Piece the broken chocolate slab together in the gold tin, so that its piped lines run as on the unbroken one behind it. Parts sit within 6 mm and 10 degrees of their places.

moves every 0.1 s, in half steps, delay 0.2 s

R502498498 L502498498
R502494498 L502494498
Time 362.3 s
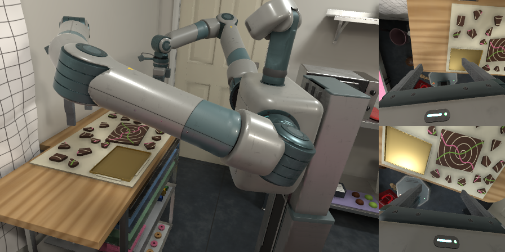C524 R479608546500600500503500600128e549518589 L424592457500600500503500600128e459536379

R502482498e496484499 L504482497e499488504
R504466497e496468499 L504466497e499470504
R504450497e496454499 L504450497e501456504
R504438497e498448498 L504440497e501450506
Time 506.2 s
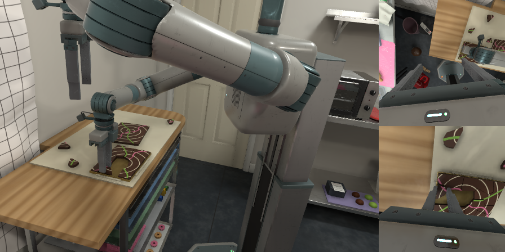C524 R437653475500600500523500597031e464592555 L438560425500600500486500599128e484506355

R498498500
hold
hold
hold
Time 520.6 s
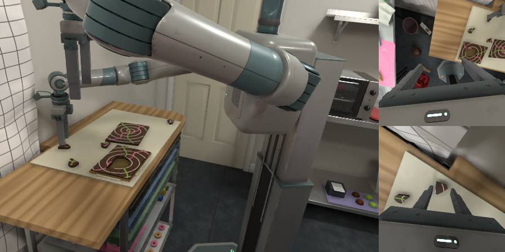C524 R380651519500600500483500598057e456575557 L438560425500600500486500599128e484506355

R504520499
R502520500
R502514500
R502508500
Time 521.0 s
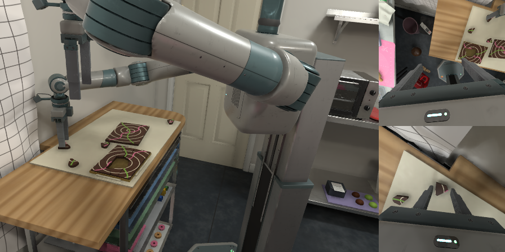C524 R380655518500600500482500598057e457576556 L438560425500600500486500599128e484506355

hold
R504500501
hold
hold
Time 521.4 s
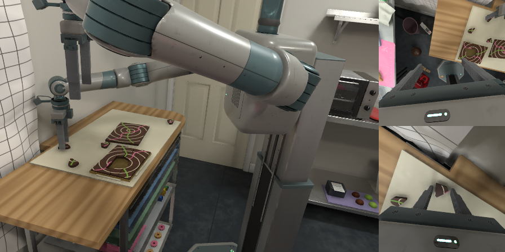C524 R380655518500600500482500598057e457577555 L438560425500600500486500599128e484506355

hold
R502498500500500500484
hold
hold
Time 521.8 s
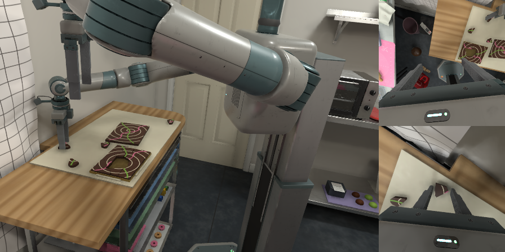C524 R380656519500600500483500598044e457577555 L438560425500600500486500599128e484506355

R504496499500500502496
hold
R504490499
R504480499
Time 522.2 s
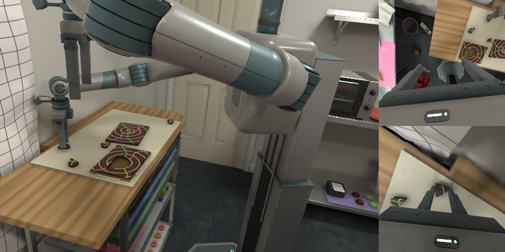C524 R380655519499600500483500598044e457577556 L438560425500600500486500599128e484506355

R504468497500498500500e490480497
R508460497500494498500
R526458484500476498500
R553464471500456500500
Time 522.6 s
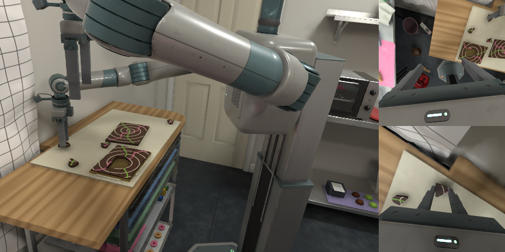C524 R380651518500600500481500598044e456574557 L438560425500600500486500599128e484506355

R583478454500426500500
R607490441500404500500
R620496431500390498500
R625498428500386498500e511506525
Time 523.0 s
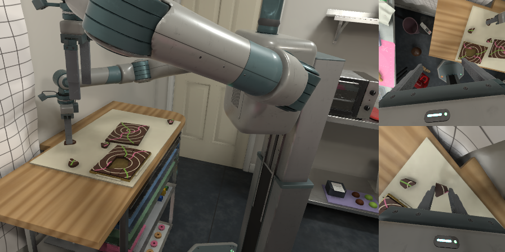C524 R395647510499600500437499578044e459575565 L438560425500600500486500599128e484506355

R629500426502384498500e506502513
R629502428502384498500
R627506428499384496500
R622510431499388496500
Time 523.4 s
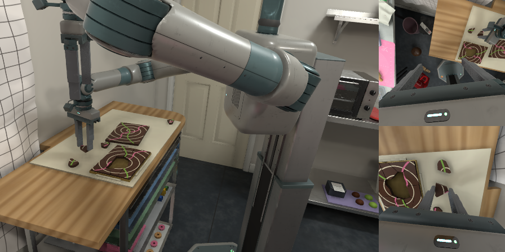C524 R418647497499600501401498517044e461576570 L438560425500600500486500599128e484506355

R608510437500400498500
R595510445500414498500
R573506458500434498500
R553504471500452498500
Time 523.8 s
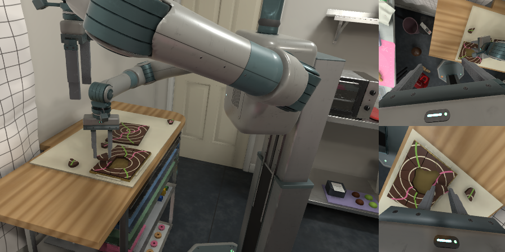C524 R436649486499600500410500457044e461577568 L438560425500600500486500599128e484506355

R532502482500470500500
R519502489500484500500
hold
hold
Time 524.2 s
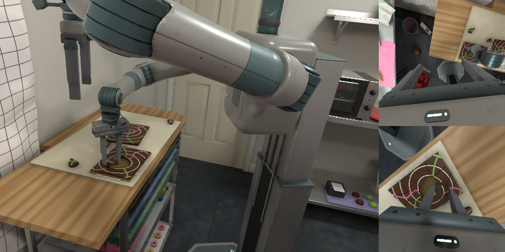C524 R442650483500600500419500442044e461578565 L438560425500600500486500599128e484506355

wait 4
R500498502
hold
hold
hold
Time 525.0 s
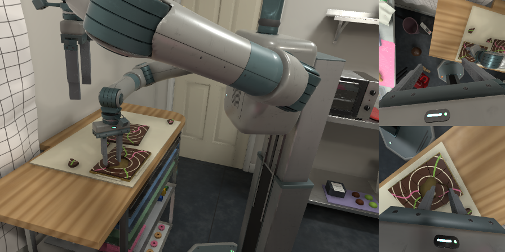C524 R442650483500600500419500441044e461578565 L438560425500600500486500599128e484506355

R504502501
R505506503500498500500
R505510503
R502510502
R502510500
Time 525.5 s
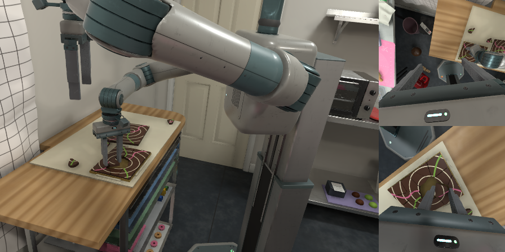C524 R442651483500600500419500441044e461579566 L438560425500600500486500599128e484506355

R502510498
R499508496
R499506494
R499502494
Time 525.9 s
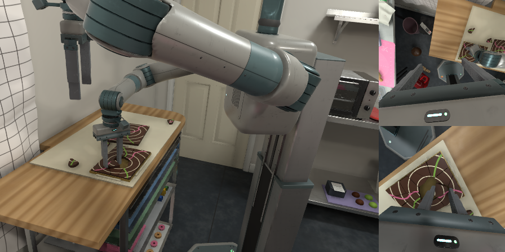C524 R442653483500600500420500441044e461580565 L438560425500600500486500599128e484506355

R499500494
hold
hold
hold
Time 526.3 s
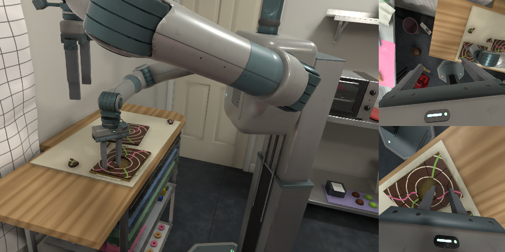C524 R441654482500600500420500441044e461580564 L438560425500600500486500599128e484506355

R502498500500500500510
R502498500500500500506
hold
hold
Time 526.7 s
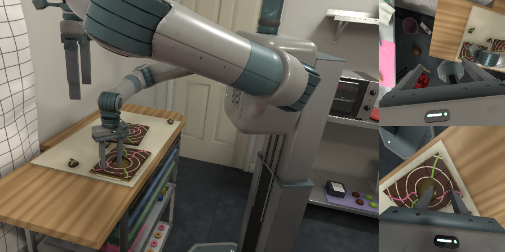C524 R441654482500600500420500441050e461580564 L438560425500600500486500599128e484506355

hold
R502490500
R500484500
R486476502500506500500
R466472505500512500500
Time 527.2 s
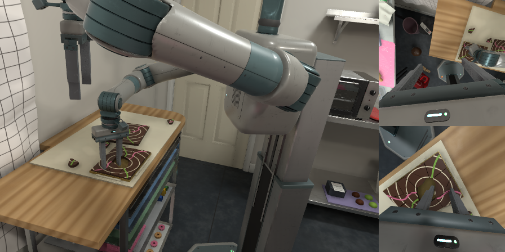C524 R441653482500600500420500441050e461580564 L438560425500600500486500599128e484506355

R434476507500524500500
R406486509500532500500e485482478
R388496509500538500500e482482468
R382498508500540502500
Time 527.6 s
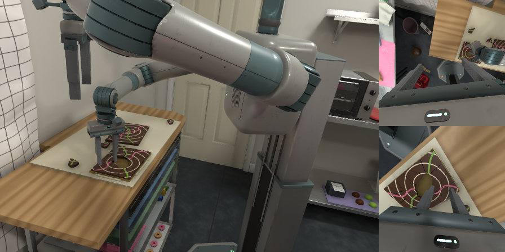C524 R433649483500600500414500449050e459577563 L438560425500600500486500599128e484506355

R392502507500538502500
R406504507500532502500
R428504506500524502500
R448504505501518504500
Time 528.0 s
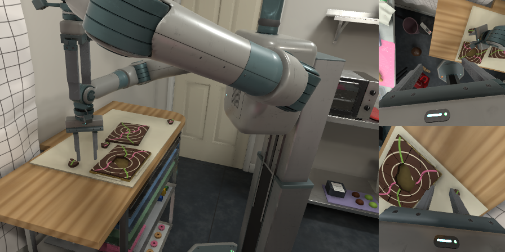C524 R411650484501600500404501473050e456575556 L438560425500600500486500599128e484506355

R470502504501512504500
R484500502
hold
hold
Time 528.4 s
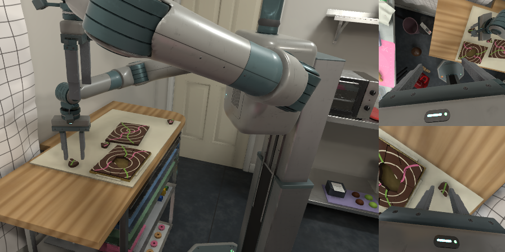C524 R404650485500600500402500481050e455574552 L438560425500600500486500599128e484506355

hold
R502508500
R502516500
R504522499
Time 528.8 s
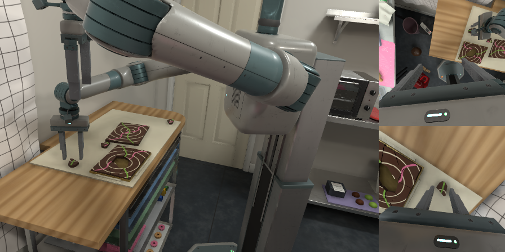C524 R403651485500600500402500482050e455574552 L438560425500600500486500599128e484506355

R502520500
R502516502
R502510502
hold
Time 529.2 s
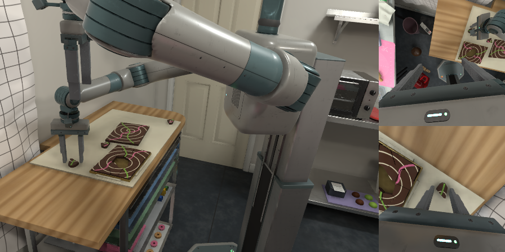C524 R403655485500600500402500482050e456576551 L438560425500600500486500599128e484506355

hold
hold
R502498500500500500484
hold
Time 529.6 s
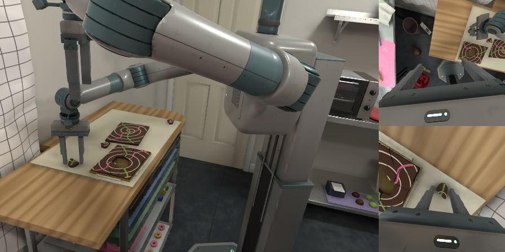C524 R403656485500600500402500482048e456577551 L438560425500600500486500599128e484506355

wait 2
R502496500500500500496
R502490500
R502482500
R504470501
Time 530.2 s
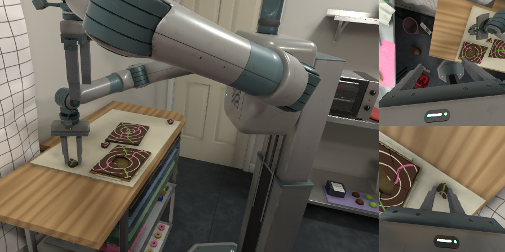C524 R403655485500600500402500482037e456577551 L438560425500600500486500599128e484506355

R510464503500498500500
R533462502500492500500
R561468502500484500500
R599478503500474500500e515500548
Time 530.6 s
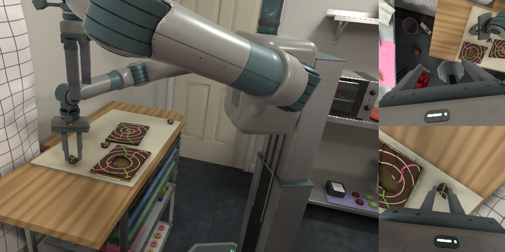C524 R406649485499600500402499479037e455575554 L438560425500600500486500599128e484506355

R628490507500468498500e520504558
R644498507500464498500
R646502506499462496500
R634506506499464496500
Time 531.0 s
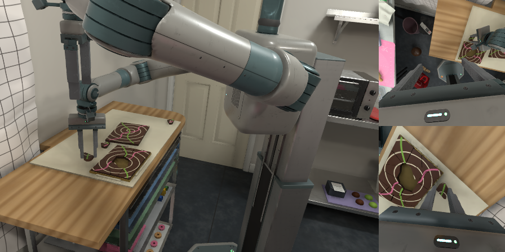C524 R428647486498600500408499460037e459575564 L438560425500600500486500599128e484506355

R616510504501470496500
R589510504502478498500
R567510503500484498500
R542506500500490498500
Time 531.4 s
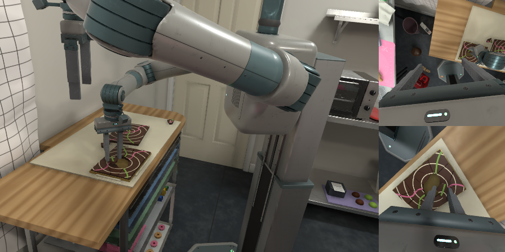C524 R446649487499600500416500445037e462578570 L438560425500600500486500599128e484506355

R522502501500494500500
R510500501
hold
hold
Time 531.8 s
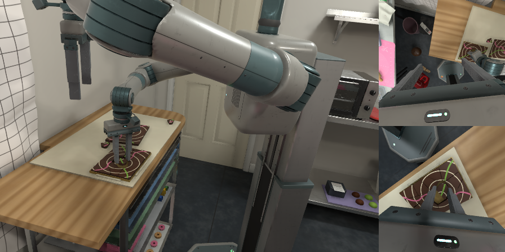C524 R451650487500600500419500441037e463579571 L438560425500600500486500599128e484506355

hold
R502502500
R500506500
R500510500
R502512500
R502512500
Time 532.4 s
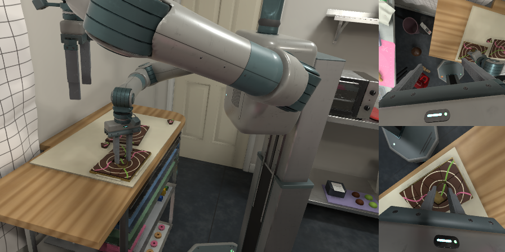C524 R451651487500600500419500441037e464580571 L438560425500600500486500599128e484506355

R504510499
R504508497
R507506493
hold
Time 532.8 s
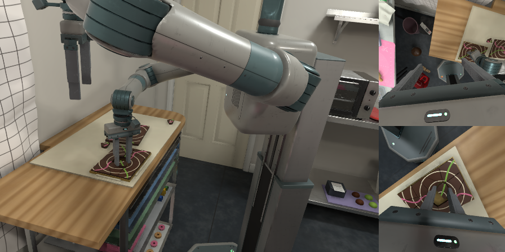C524 R451653487500600500419500441037e464581571 L438560425500600500486500599128e484506355

R505500495
hold
hold
hold
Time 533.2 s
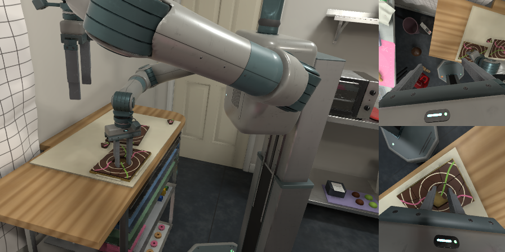C524 R452654486500600500419500441037e464581570 L438560425500600500486500599128e484506355

R502498500500500500515
hold
hold
hold
R502494500
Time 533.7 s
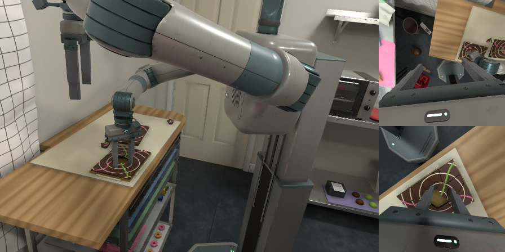C524 R452654486500600500419500441052e464581570 L438560425500600500486500599128e484506355

R502486500
R497478506500508500500
R489472520500524500500
R473474542500552500500
R453480569500584500500
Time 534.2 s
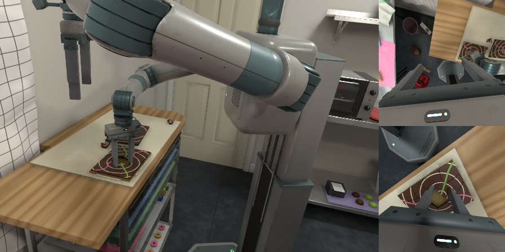C524 R452651487500600500417500444052e464580571 L438560425500600500486500599128e484506355

R440490591500608500500
R431496602500622500500e537492568
R430500606500628500500e537492562
R427502605500628500500
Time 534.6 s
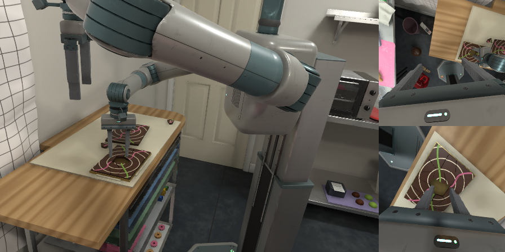C524 R443648499500600500400500494052e469579582 L438560425500600500486500599128e484506355

R435504598500620502500
R443506586500606502500
R453504569500586502500
R465504551502564500500
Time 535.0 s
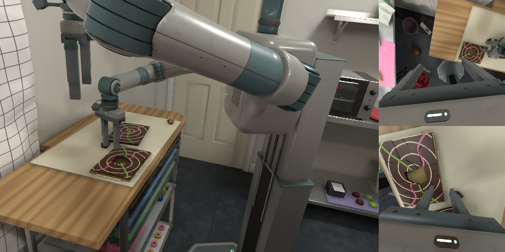C524 R430649518500600500425501566052e475578591 L438560425500600500486500599128e484506355

R476502534502542500500
R489502520502524502500
R495500509500512502500
R500498502
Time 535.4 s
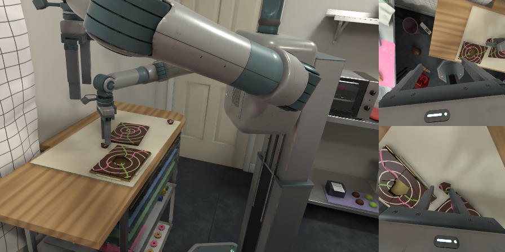C524 R423650527501600500455500589052e477579593 L438560425500600500486500599128e484506355

hold
hold
hold
hold
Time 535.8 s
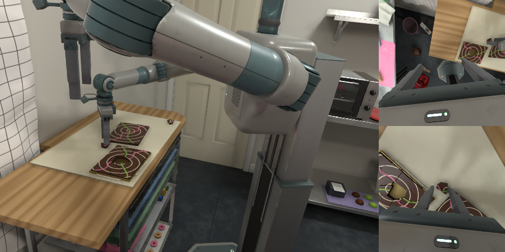C524 R423651528500600500458500591052e478579593 L438560425500600500486500599128e484506355

hold
R504498497
hold
hold
R502498498
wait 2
R502506500
R502514500
R502520500
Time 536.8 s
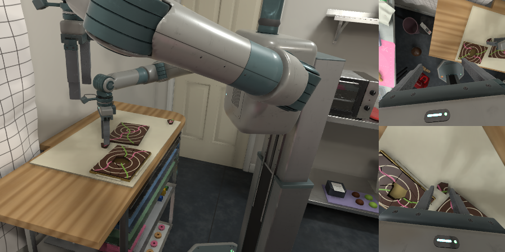C524 R423651527500600500458500591052e478579593 L438560425500600500486500599128e484506355

R502520500
R502514498500498500500
R502508498
hold
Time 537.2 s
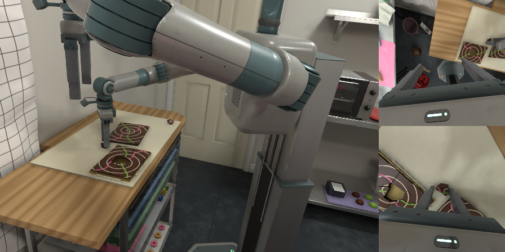C524 R423655527500600500458500591052e478581592 L438560425500600500486500599128e484506355

R502500500
hold
hold
R502498500500500500483
hold
